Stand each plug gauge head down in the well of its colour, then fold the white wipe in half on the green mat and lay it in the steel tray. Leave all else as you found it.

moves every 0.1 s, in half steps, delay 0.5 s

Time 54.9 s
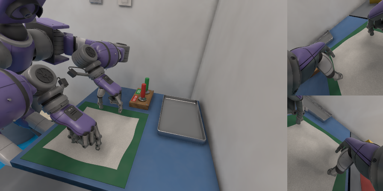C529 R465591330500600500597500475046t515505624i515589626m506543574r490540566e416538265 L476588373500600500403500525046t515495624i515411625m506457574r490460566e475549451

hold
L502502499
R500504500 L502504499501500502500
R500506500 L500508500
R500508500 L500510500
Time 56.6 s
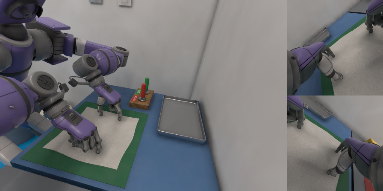C529 R464594330500600500597500475046t515505624i515588625m506543574r490540566e415540265 L475594372500600500403500525046t515495625i515412626m506457575r490460566e474552451

R500506500499500502500
Rt500503500
Rt500504500i500493501 Lt500495500i500505500
Rt500504500i500493501
Lt500499500
R498506499501500502500t500504500i500495500 Lt501500500
L499506502
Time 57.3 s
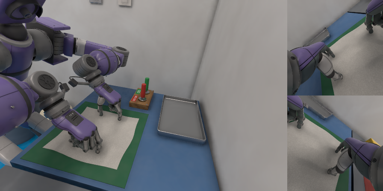C529 R465594330499600500597501475043t515507624i515586625m506543574r490540566e416539265 L476594372500600500403500525046t515495624i515412625m506457575r490460566e474552451

Rt500504500 Li501505500
Lt501492500i501508500m500500499r500500499
Ri500499500 Lt501483499i502516499m500500497r500500497
Rt500504500 Lt501475498i502524498
Ri500499500 Lt501476497i502523497m500500497r500500497
Rt500504500i500499500 Lt501479496i501520496m500500497r500500497
Rt500499500 Lt501481496i501514496m500500497r500500497
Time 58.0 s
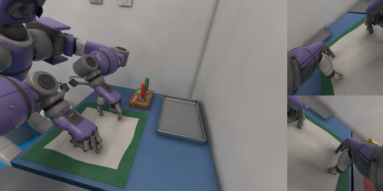C529 R465594330500600500597501475040t515509624i515586625m506543574r490540566e416539265 L476594372500600500403500526046t515495624i515413625m506457575r490460566e474552451

Rt500507499i500491500m500500499r500500499 Lt501487497i501511497m500500497r500500497
Rt501516498i501482499m500500497r500500497 Lt501491498i501508498m500500497r500500497
Rt501523497i501476498 Lt501492498i501508498m500500497
Rt501520497i502476497m500500497r500500497 Lt500491498i501509498m500500497r500499497
R498506501t501517497i502479496m500500497r500500497 Lt500490497i501510497m500500497
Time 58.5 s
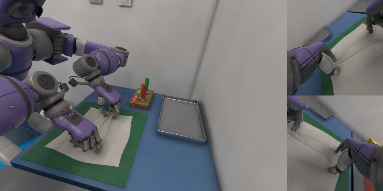C529 R464594330499600500597501475040t515511624i515587625m506543574r490540566e416539265 L475594372500600500403500526009t516471622i517438622m506456570r490460563e474552451

Rt501513497i502484496m500500497 Lt500488497i501511497m500499498
Rt501511497i501489497m500500497r500500497 Lt501487496i502512496m500499498r500499499
Rt501509498i501492498m500500497r500501497 Lm500499499
Rt500509498i501491498m500500497 L500504500t501486495i503513495r500499499
Rt500509497i501490497m500500497r500501497 Li502514495r500499499
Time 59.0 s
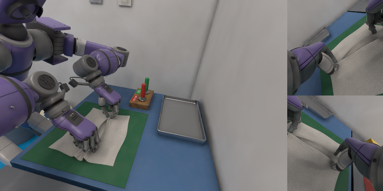C529 R465594330499600500597501475011t516530622i516569624m506543571r490540563e416540265 L475595372500600500403500525000t517463621i517445622m506456566r490459558e474552451

Rt500511496i501488496m500500497r500501498 Lt500486495
Rm500501498 Lt500485495i501514494
Ri502488496m500501498r500501499 Lt500485495i502514494
Rt501512496i502487495r500501499 Li503515494
Rt501510497i502489496m500501499 Lt500487496i502513495
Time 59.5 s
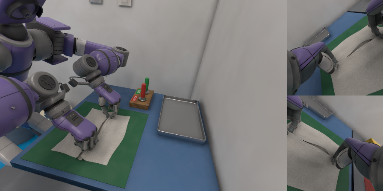C529 R465594330499600500597501475000t516540621i517557623m507544566r490541558e416540265 L475594372500600500403500525000t517462622i518446623m506455563r490458556e474552451

Rt501509498i502491497 Lt500488497i502511496
R499502498t500508498 L500504500t499489497
Rt500507498i501492498 Lt500490497i502510496
R500502500
L500502500i501510496
R499496498t500507498 L500496500t499491497
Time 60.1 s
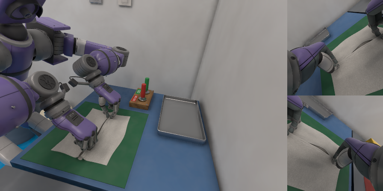C529 R465594330499600500597501475000t516541622i516556623m507545563r490543556e416540265 L475594372500600500403500526000t517462623i517446624m506455563r490457555e474552451

R499486498 L500488500i501509497
R500478500 L500478500t500492498
R498474501501500502500 L498474501501500502500
R499466502501500504500 L498468501501500504500
R497456503502500506500 L496458499502500506500t500492497i502510496e509466493
R495454504502500506500 L494454500502500508500e509450493
R494460502502500506500 L494458500502500508500e507452496
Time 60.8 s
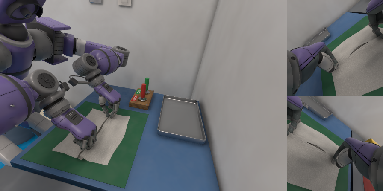C529 R464592330499600500597501475000t516541622i516555624m507545563r490543556e416538265 L475592372499600500403499525000t516461623i516446624m506455563r490457555e474551451

R496470501 L496470499e503468497
L498486501501500502500
R500496500
hold
hold
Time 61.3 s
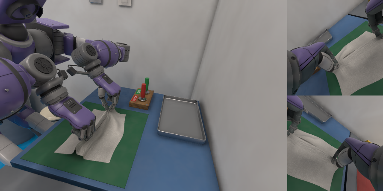C529 R463583331495600501597505475000t516541623i516555624m507545563r490543556e416533265 L474584373496600501403495525000t517461623i517446624m506455563r490457555e476544450

hold
hold
hold
hold
R487484504502500506500 L486484502502500506500e502476499
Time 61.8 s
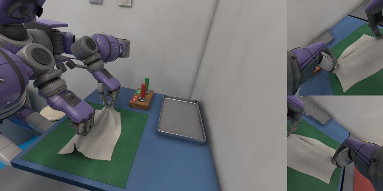C529 R463579331494600502597507475000t516541623i516555624m507545563r490543556e416531265 L473580373493600502403493525000t517461623i517446624m506455563r490457555e476540450

R473466508503500512500 L471466506503500512500e502448499
R462452511504500515500 L461450509504500515500e500430500
R463450510505500517500 L463450510505500517500e497436503
R492464502502500516500 L492464502504500515500i501510497e497464503
R527482492502500514500 L527482492504500513500e499490504
R558506484503500510500 L558506485e501514498
R574524481 L574524481501500504500t500491497e503524497
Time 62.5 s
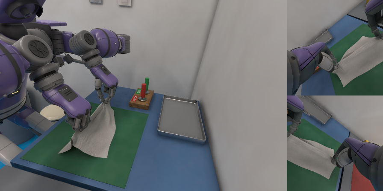C529 R459574332488599503596512475000t516541623i516555624m507545563r490543556e416528265 L469575374488599503404488525000t517461623i517446624m506455563r490457555e476535449

R576538481501500502500 L576538481501500502500t500490497e504528493
R574548481 L574548481501500502500e504528493
R571554480500500500500 L572552482
R566556483500500500500 L568554483i502510496
R558552485500500500500 L558552485500500500500e504540484
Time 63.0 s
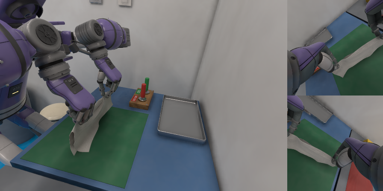C529 R465570330477597506594524475000t516541623i516555624m507545563r490543556e418526267 L476571372477597506406476525000t517462623i516447625m506455563r490457555e476529449

R552546487 L551548488
R540538488 L541538490
R531532491 L533530491
R525528493 L525528493
R523524493 L521524494
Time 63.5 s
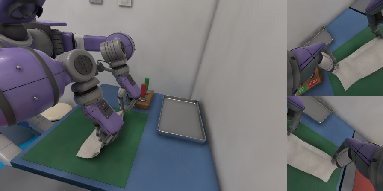C529 R482582326475597506593526476000t516541623i516555624m507545563r490543556e423532269 L492582368475597507407474525000t517461624i517447625m506455563r490457555e477535447

R513516496 L513516496
hold
R500500500
hold
Rt500506498
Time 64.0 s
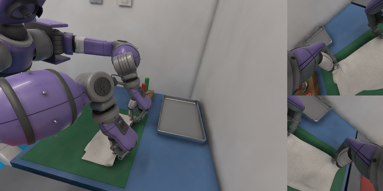C529 R491591324475597506593526476000t516541623i516555624m507545563r490543556e427536272 L502592365475597507407474525000t517461624i517447625m506455563r490457555e478541443

R502500499t500500499i500499500m500500502r500499502 L502500499t499497498i500503498m500500502r500501502
R504500499t499488501i499510501m500499506r500499505 L504500499t499510500i499489500m500500504r500501505
R506500498t499480502i498518502m500497508r500498509 L506500498t498518501i498481501m500502508r500502509
R506500498t500480502i499518501m500499508r500498508 L508500498t499520501i499479501m500501509r500502508
R506498498499500496500t500488501r500499505 L506498498499500496500t499513501i499487501r500501505
R506496498498500492500t500495500m499501503r500500502 L506498498498500492500t500505500i499492500m500500502r500500503
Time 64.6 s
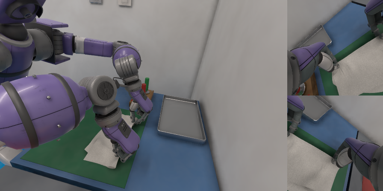C529 R492593323475597506594525476000t516541623i516555624m507545563r490543556e427538272 L503593365475597507406474525000t517461623i517446625m506455563r490457556e478542443

R504494499497500488500m499500502r500500501 L504496501497500488500i499495500m500500501r500500501
R502490499498500484500 L502490499496500485500m500500501
R500484500496500480500m500500501 L500484500495500481500i500501500
R498480501494500479500 L498480501493500477500
R498480501494500479500e487490491 L498482501494500479500e498490513
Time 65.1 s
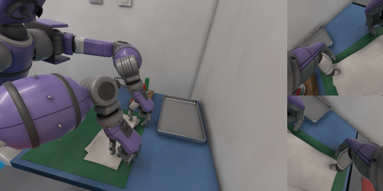C529 R494592323478597505594523475024t515520624i515574625m507544572r490540565e427538273 L504592364478597506406477525025t515481624i515426626m506457573r490460565e478542442

R498484501495500481500 L498484501495500483500
L498490501497500490500
R500498500
R500500500500500500500
hold
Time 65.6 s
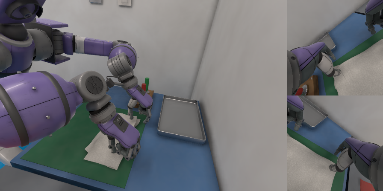C529 R495589323493600502597507475025t515520624i515575625m506544574r490540566e425537270 L505589364494600502404494525025t515481624i515425625m506457574r490460566e477542445

hold
R500502500 L499500498499500498500
R501512496 L500510494498500494500
R500520492499500498500 L497522490498500492500
R500524492 L497526490498500494500
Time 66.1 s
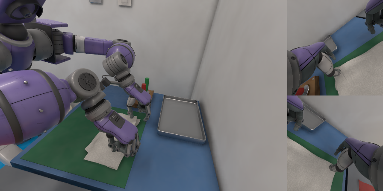C529 R495587323500600500597500475025t515520624i515575625m506544574r490540566e423536269 L505587364500600500403500526025t515481624i515426625m506457574r490460566e477541447

R501522496 L498524492
R499516498 L501516496
L501508498
R500502500 L500504500
R500502500 L498504501
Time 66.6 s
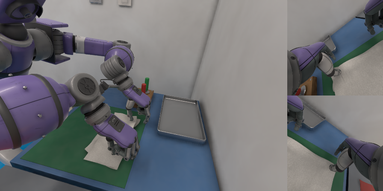C529 R495590321501600500597499475025t515520624i515575625m506544574r490540566e422538269 L505591362504600499403504525025t515481624i515426625m506457574r490460566e477543446

R500504500 L500504500
L500504500
R500502500 L500504500
R500502500
hold
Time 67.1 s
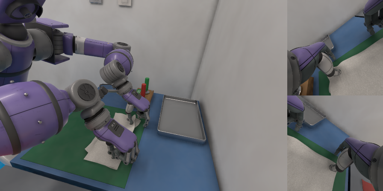C529 R495593321501600500597499475025t515520624i515575625m506544574r490540566e422539269 L505593362504600499403505525025t515481624i515426625m507457574r490460566e477545445

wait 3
R500502500 Lt500500501
hold
R502504499
hold
hold
R500500500
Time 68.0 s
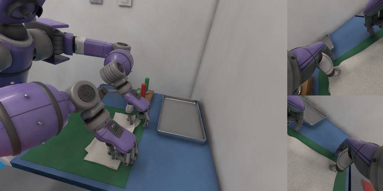C529 R495593321501600500597499475025t515520624i515575625m506544574r490540566e422539269 L505594362504600499403504525025t515481624i515426625m507457574r490460566e477545445

hold
Lt500500499
hold
R500502500 L500504500
L500502500
R500502500 Lt501500500
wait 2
R490502503 L490502503
R481502505 L483502505
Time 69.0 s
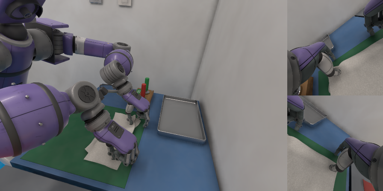C529 R495594321501600500597499475025t515519624i515575625m506544574r490540566e422540269 L505594362504600499403504525024t515481624i515426625m506457574r490460566e477545445

R474502505 L475502507t500501501
R476502505t500498501 L475502507
R485502504 L485502504
Rt500497501 Lt500504501
hold
R500504500t500496500 Lt499505501
L498502501499500498500t499505501
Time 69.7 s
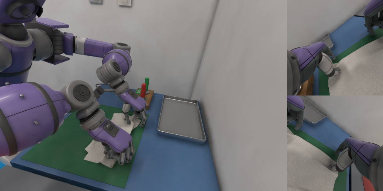C529 R490594322501600500597499475023t515521624i515575625m506544574r490540566e420540268 L500594363504600499403505526022t515478624i515426625m507457574r490460566e476546446

Rt500495500 L496502501497500488500t499506500
L494500502495500483500
L496502501496500487500
hold
hold
R498504501t500501500i500499500 L498504501t500499500i500503500
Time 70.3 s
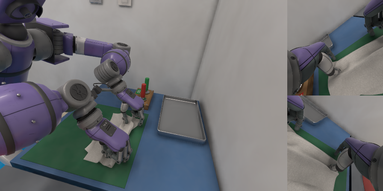C529 R489594322501600500597499475023t515521624i515575625m506544574r490540566e420540267 L500593363506600498403506525023t515480625i515426625m507457574r490460566e476546447

R496504501t500508500i500493500 L496504501502500499500t500492500i500508500
R494504502t500511500i500489500 L494506502t500489500i500512500
Rt500511500i500489500 L496506501t500489500i501512500
R498504501t500508500i500492500 L499506502501500504500t500490500i500506500
R498504501t501510498i501491498m500500499r500500499 L501506502503500510500t500497500i500504500
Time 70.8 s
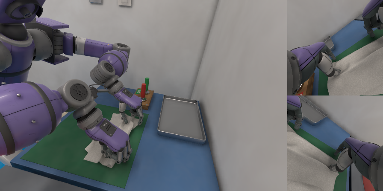C529 R489594322501600500597499475025t515519624i515575625m506544574r490540566e420540267 L499593363513599496404514525025t515481624i515426625m507457574r490460566e476547448

R498504501t501501500i500499500m500500501r500500501 L500506500503498512500t500497500i500502500
R498504499t500504500i500498501r500500501 L498504501503500510500t501495498i501508498
R496502499t501509498i501492498m500500499r500500499 L496504501502500506500t502481493i503520492m500500497r500500498
R496502501501500502500t502524490i504476489m500500497r500500497 Lt503473489i505528487r500500497
R496502501t504533484i507468482 Lt502481493i503518492m500500497
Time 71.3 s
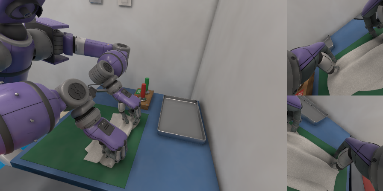C529 R488594323501600500597499475007t515530624i516561625m506544574r490540566e420540267 L498593364510599497404510525005t515468624i515439626m507457574r490460566e476547447

Rt502522490i503479489m500500497r500500497 L500500500t502484494i503515493m500500497r500500497
R498500501t501519492i502481491m500500497r500500497 Lt501487496i502513495m500500497r500500497
Rt501516494i502484493m500500497 Lt499492497i499509496m500500497
Rt501513496i502486495m500500497r500500497 Lt499495499i498506498m500500497r500500497
Rt501508497i502491497m500500497 Lt499497499i499504499m500500497
